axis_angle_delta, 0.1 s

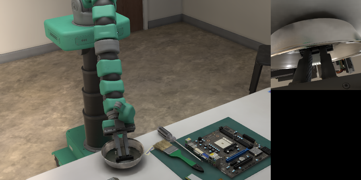R 799 -259 33, 71 -24 -67, 32 95 0, 15. Camera 1759 -755 846, -77 44 -46, 52 85 -4

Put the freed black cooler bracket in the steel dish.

position: -0.1 0.0 1.0
